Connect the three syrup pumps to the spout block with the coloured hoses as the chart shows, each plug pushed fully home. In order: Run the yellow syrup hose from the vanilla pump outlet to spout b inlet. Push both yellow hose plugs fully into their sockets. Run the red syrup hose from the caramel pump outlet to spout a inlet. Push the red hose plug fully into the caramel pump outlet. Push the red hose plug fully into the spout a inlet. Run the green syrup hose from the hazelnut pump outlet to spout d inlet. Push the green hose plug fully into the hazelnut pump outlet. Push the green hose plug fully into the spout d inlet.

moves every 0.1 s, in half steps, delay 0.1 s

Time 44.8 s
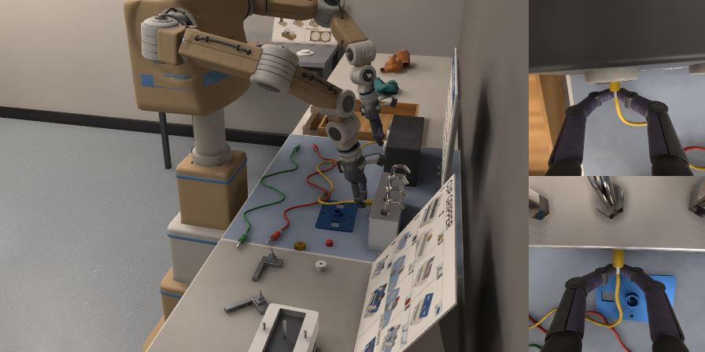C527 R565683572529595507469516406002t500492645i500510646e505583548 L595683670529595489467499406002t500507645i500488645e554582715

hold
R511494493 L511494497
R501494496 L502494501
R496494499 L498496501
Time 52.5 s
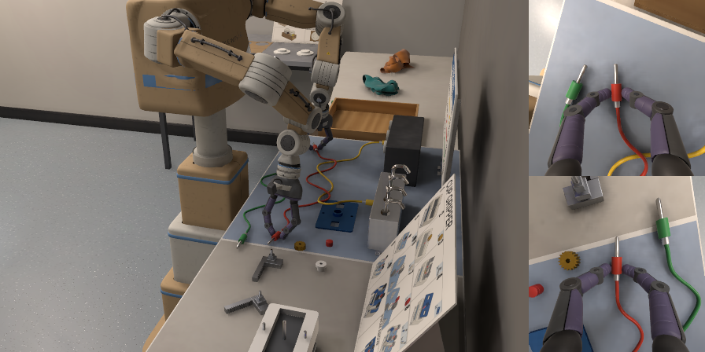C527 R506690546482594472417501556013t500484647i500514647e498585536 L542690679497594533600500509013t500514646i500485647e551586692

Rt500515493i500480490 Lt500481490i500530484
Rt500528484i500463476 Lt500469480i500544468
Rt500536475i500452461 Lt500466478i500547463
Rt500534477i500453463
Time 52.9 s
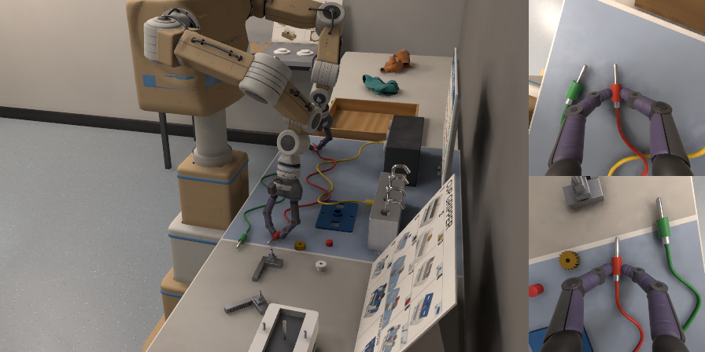C527 R506690546482594472417501556008t500487645i500512646e498585536 L542690679497594533600500509008t500512645i500487646e551587692

Rt500533478 Lt500471482i500544469
Lt500468479i500547464
Lt500472484i500542471
Lt500478488i500535479
R495496503 L499496502t500483492i500528485
R499482504 L500488500t500486494i500525488
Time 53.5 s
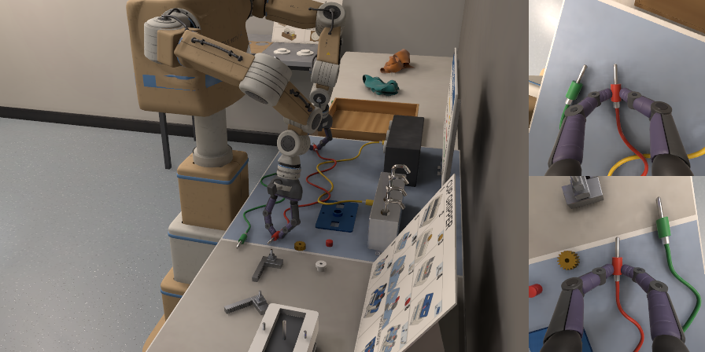C527 R506690546482594473417500556008t500488645i500512646e498585536 L542690679497594533600500509009t500512645i500487646e551586692

R504464507500496500500t500530481i500455466 L502476499500504500500
R507448511501484498500t500525486i500461474 L505468497498518499500
R507440512503472497500t500520490i500468481 L505464497498530499500
R510438514504466495500t500515494i500475487 L506462495498536499500
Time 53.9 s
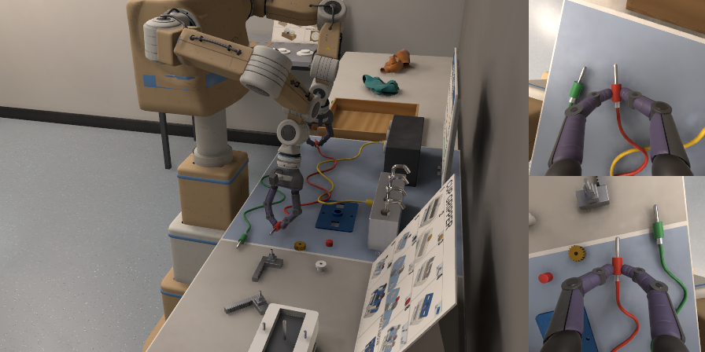C527 R507680548486595472411501546008t500488645i500512646e498578534 L543684678501595532600500496009t500513645i500487646e552581692

R512442514502464494500t500519491i500470483 L509464492499538498500e501462490
R517444518501464496500t500519491i500471484 L513466491499538498500
R522446524501464496500t500516492i500475487 L516468490498536499500
R527452529501466496500e509458517 L516472488498536499500
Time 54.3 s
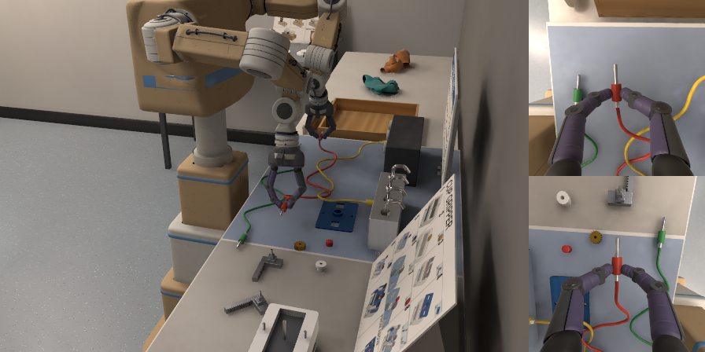C527 R512668552498596471402504520009t500487646i500512646e499568535 L547677676511595529595498468009t500513645i500487646e552574691

R530458532503466497500 L519474487496536499500
R535464536503466497500 L521476486496538499500
R536470538504466495500 L524478484499538498500
R540478540502464494500 L526482483499538498500
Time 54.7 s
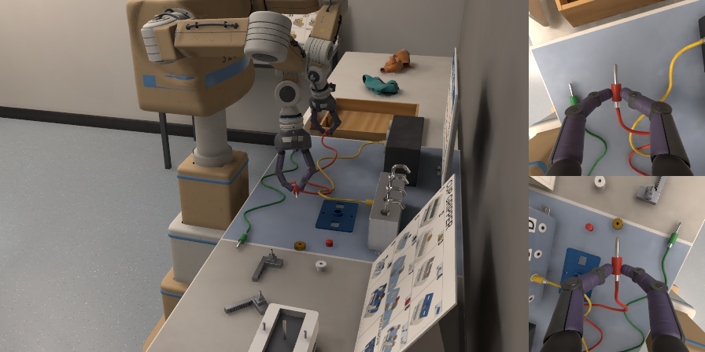C527 R520661559508596474400507495009t500487645i500512646e500561538 L552672672520595523582497443009t500513645i500487646e552569691

R542484540502464494500 L526486483496536499500
R543490543504464495500 L529488482496536499500
R542494540504466495500t500518491i500473485 L529492482497538497500
R542498540502466494500 L527494481497536497500e505504518
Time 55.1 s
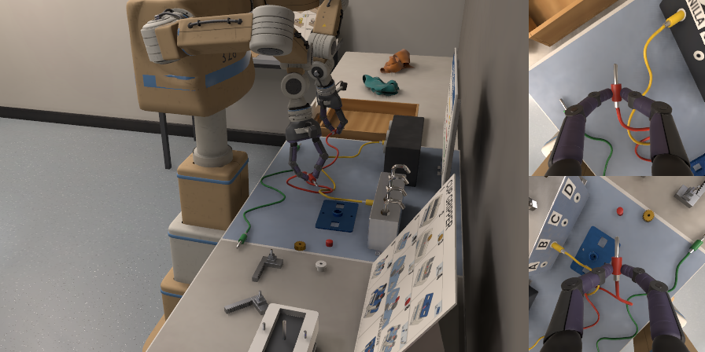C527 R530659568518596479406511469009t500487645i500512646e503560543 L559670668526595515563495422009t500513645i500487646e553566693

R543498543502464494500t500517492i500473486 L527494481496536499500e506504527
R541498542504466495500t500518492i500473485 L526498483496536499500e505502525
R542498540504466493500t500522489i500468481 L529498482497538497500e505508525
R543500538504466493500t500525487i500464477 L529498482497538497500e507518531
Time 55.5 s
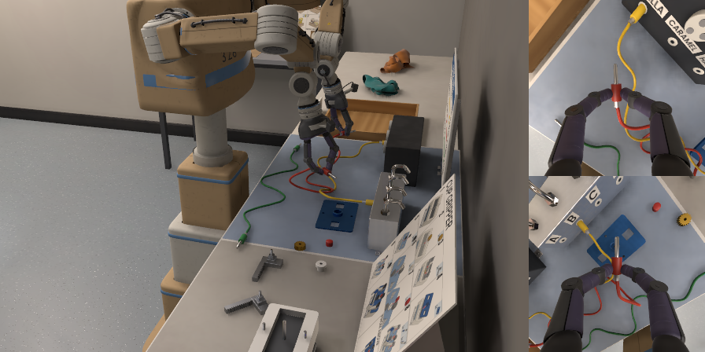C527 R540659577526596486418515445009t500487645i500512646e505561547 L565670663530595505539492408009t500513645i500487646e554567698

R543504538504464495500t500528484i500460472 L527500481496538499500
R541510538504466495500t500531481i500456467 L528502484496536499500
R541518536504466493500t500533478i500453462 L527506481498536499500t500482491i500527486
R539526531504464493500 L527508481499538498500t500483492i500526487e504520522
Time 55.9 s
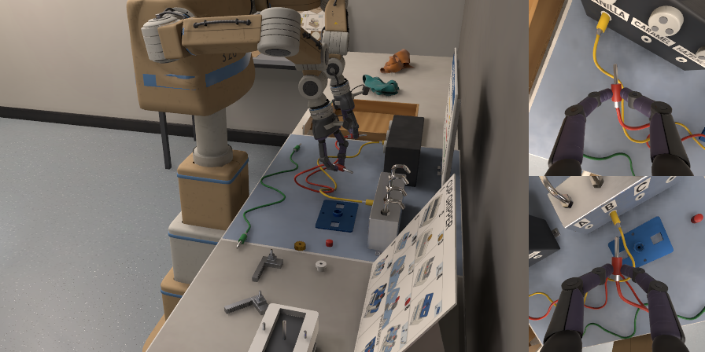C527 R550662586532595496435518426008t500488645i500512646e507564550 L572671658530595495512491401009t500513645i500487646e555569703

R534534525504464493500t500533479 L526510483497538497500t500482491i500527486e504524528
R528542517502466492500 L525514487496536499500t500479489i500532482
R524550511502466494500 L521520488496538499500t500482491i500527486
R513546504504470495500 L514520490496534499500t500479489i500531482e500522519
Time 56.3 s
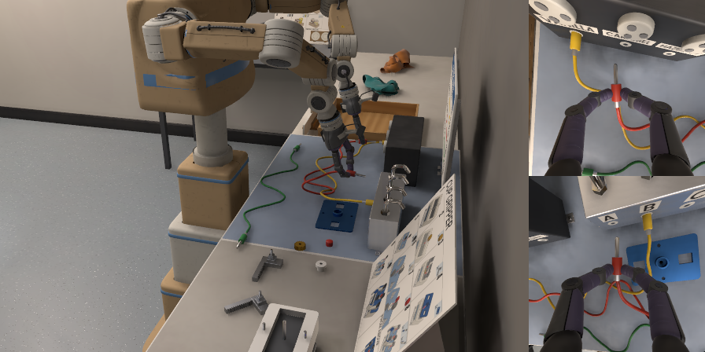C527 R558672590535594506458521412008t500488645i500512646e507571551 L578675655528595485483489402009t500512645i500487646e555573707

R504540499504474495500e492544485 L507520496496526499500t500476486i500536478e500532521
R501532496503484497500e493538488 L502516499499516498500t500476487i500535479e498526512
R501524496e498530499 L500512500499508498500t500482491i500527485
R498510499501498498500 L498506499t500485493i500524488
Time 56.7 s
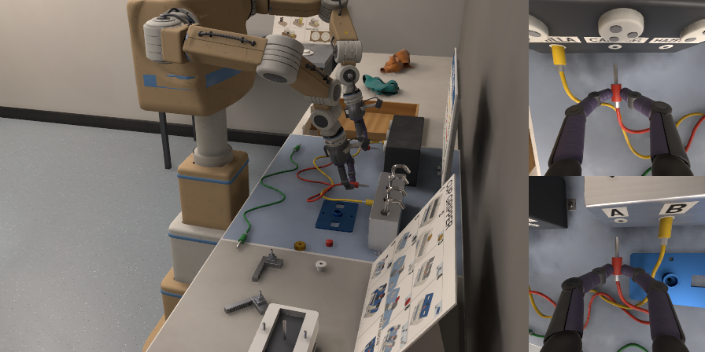C527 R560679590535593512470524407008t500488645i500512646e506579549 L580679654527594480470488405009t500512645i500487646e555577710

Rt500528484i500458470 L498500501
R498496499t500522488i500464477
Rt500517492i500471484
Rt500514494i500474487
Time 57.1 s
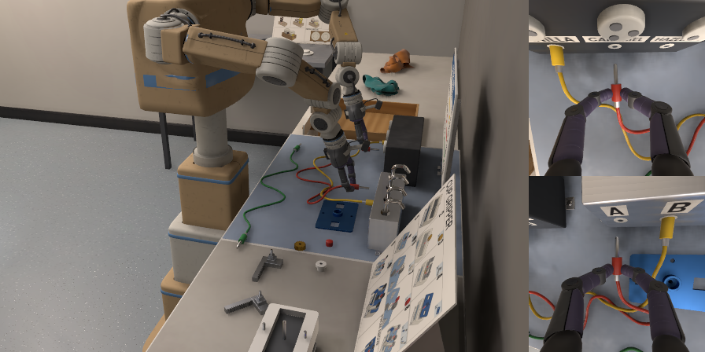C527 R560680590536593513471524407008t500487645i500512646e506579549 L580680654527594479470488405009t500512645i500487646e555578710

Rt500515494
R496498499
L496496499
hold
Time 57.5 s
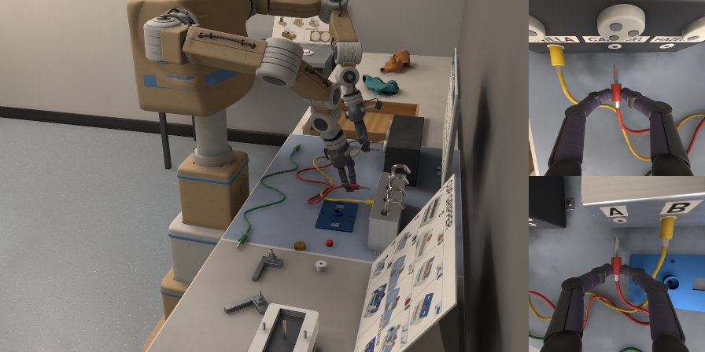C527 R559680590536593513471524407009t500486646i500512646e506579549 L580680654527594479470488405009t500512645i500487646e555578710

hold
hold
hold
hold
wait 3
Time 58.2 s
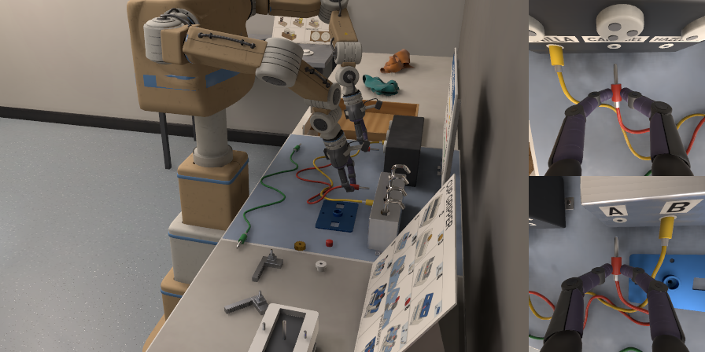C527 R559680590536593513471524407009t500486646i500512646e506579549 L579680654527594479470488405009t500512645i500487646e555578710

hold
hold
hold
hold
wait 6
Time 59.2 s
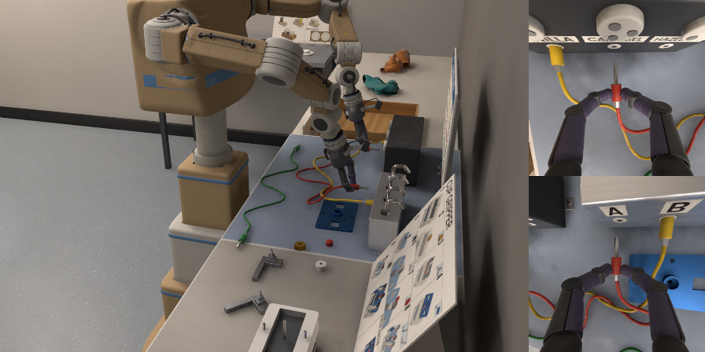C527 R559680590536593513471524407009t500486646i500512646e506579549 L579680654527594479470488405009t500512645i500487646e555578710

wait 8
Rt500517492i500476487
hold
hold
hold
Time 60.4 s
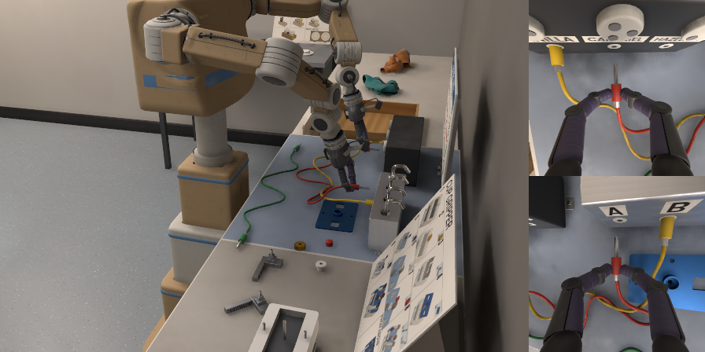C527 R559680590536593513471524407009t500486646i500512646e506579549 L579680654527594479470488405009t500512645i500487646e555578710

hold
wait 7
R502500499500502500500 L503502497
R509504497e499516504 L512504495
R512504495500502500500e500520506 L514504494
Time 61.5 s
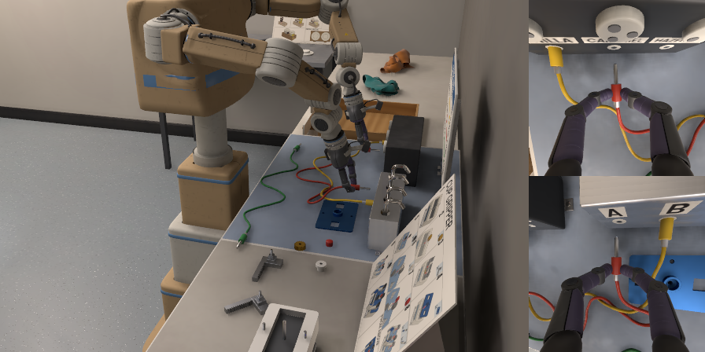C527 R561681590536593512470524408009t500486646i500512646e506580549 L581681653527594480470488405009t500512645i500487646e555578709

R512504493500504500500t500519491i500474486e500518506 L514502494499500502500
R510502495500504500500t500517492i500476488 L514502496
R509500497 L512500495
R511498497500502500500 L512498495
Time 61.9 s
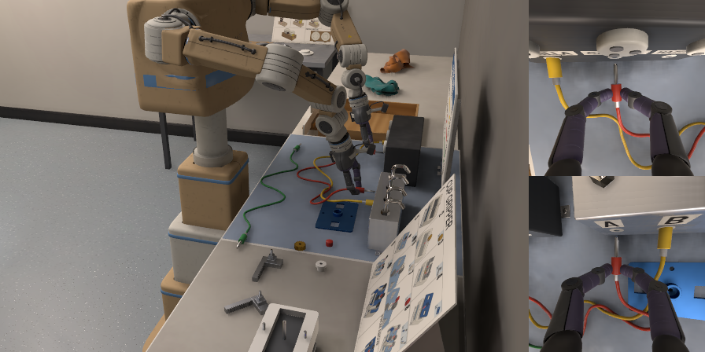C527 R564682588535593512468524408009t500486646i500512646e506583550 L585682652526594479470487405009t500512645i500487646e555580708

R512498495 L512496495
R510498495 L510496495
R510496495 L510496495
R512496495 L512498495
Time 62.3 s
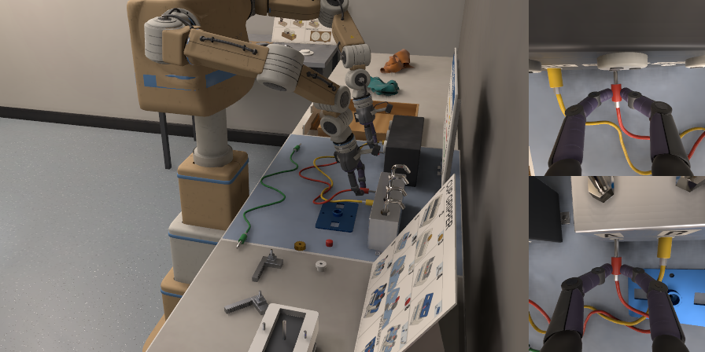C527 R567682587535593511468524408009t500486646i500512646e507583552 L588682651526594479470487405009t500512645i500487646e555580706

R512498495 L512496495
R512498493 L512496495
R514496494t500521490i500471484 L514496496t500481490i500529484
R512496493t500524487i500467480 L514496496501500498500t500477488i500534480
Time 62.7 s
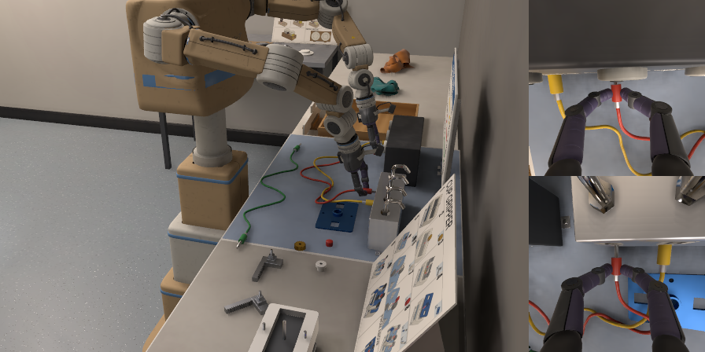C527 R569682587535593511468524408009t500486646i500512646e507584553 L590682650526594479470487405009t500512645i500487646e554581704

R507498496t500528484i500463475 Lt500474485i500538475
Rt500530482i500459471 Lt500471483i500542471
Rt500533479i500456466 Lt500469479i500545466
Rt500527485i500462475 Lt500469480i500544467
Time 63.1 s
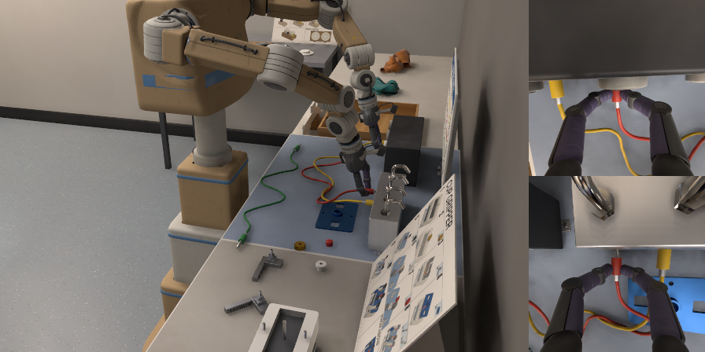C527 R570682587535593512468524408008t500487645i500512646e507584554 L590682650526595480470488405008t500512645i500487646e554581703

R501498498t500509496i500486494 L500496500t500474485i500538475
R498498499t500498500i500501500 L498496499t500483492i500527486
R496498499t500496500i500503500 Lt500494497i500510496
Rt500496500i500504500 L498496501t500501500i500499500
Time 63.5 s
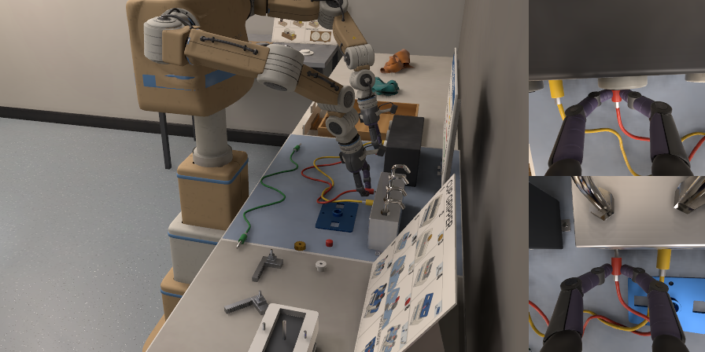C527 R570682586535593511468524408012t500484646i500513646e507584553 L590682650526595480470488405009t500512645i500487646e554581704

Lt500503500i500497500
Lt500503500i500497500
Ri500502500
Rt500499500i500502500
Lt500502500i500498500
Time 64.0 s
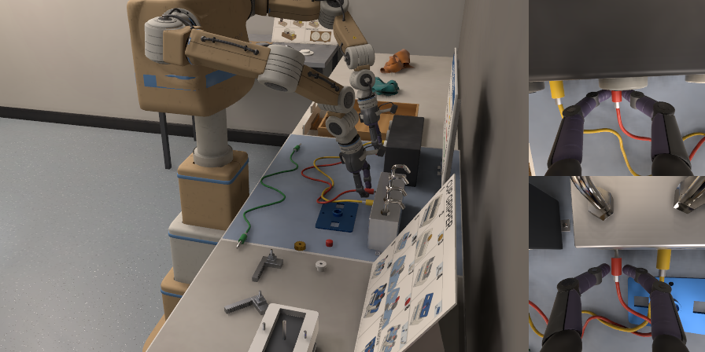C527 R570682586535593511468524408019t500482645i500517646e507584553 L590682650526594480470488405016t500516645i500483646e554580704

R496496501t500498501i500502501 L496498501t500503500i500498500
R491498503 L489500503t500503501
R484498505 L480502504i500498501
R481500509i500501500 L477502506
R483500507 L479502506t500501500
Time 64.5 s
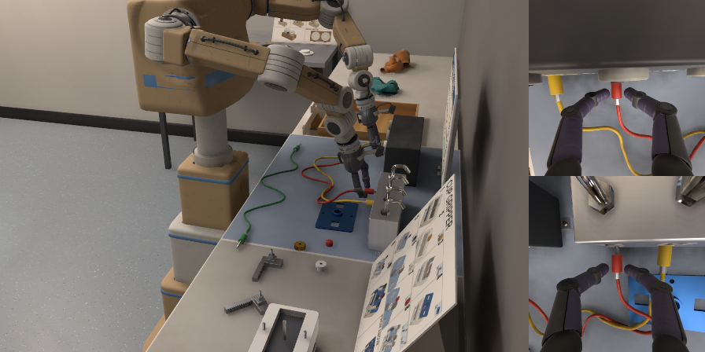C527 R568682587535593511467524408022t500480646i500519647e507584552 L589682651526594480470488405021t500519646i500482646e554581705

R488500505 L486500504
hold
hold
hold
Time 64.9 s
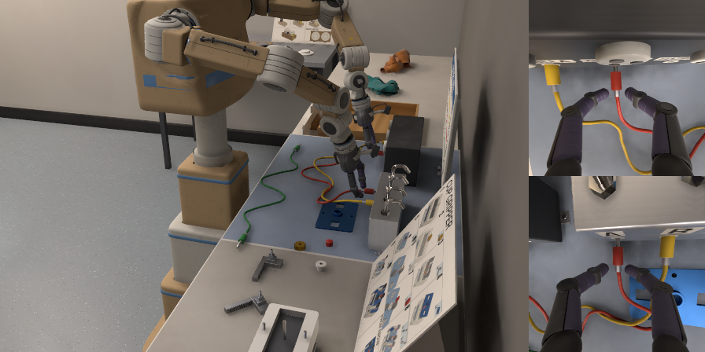C527 R566683588535593511467524408023t500480646i500519647e507584552 L586683651526594480470488405023t500520646i500480647e554581706

R496496501t500506500i500495500 Lt500495500i500506500
hold
Rt500506500i500495500 Lt500495500i500506499
Rt500506500i500495500 Lt500495500i500506499
Rt500506500i500495500 Lt500495500i500506500
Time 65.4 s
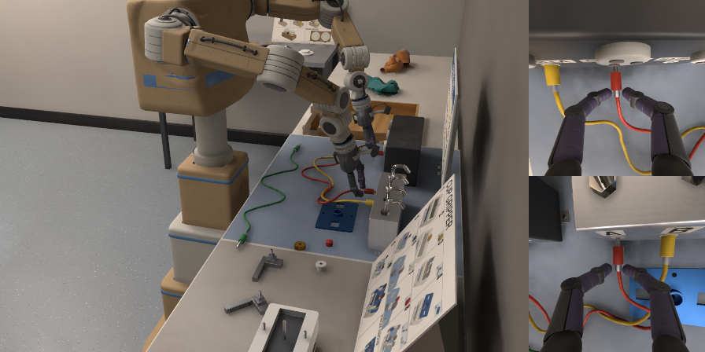C527 R566683588535593511467524408012t500486646i500515647e507584552 L586683651526594480470488405013t500515646i500486647e554581706

Rt500506500i500495500 Lt500495500i500505500
Rt500506500i500500499 Lt500499500i500501500
Rt500508496i500488495 Lt500489494i500517491
Rt500521488i500468482 Lt500478487i500533479
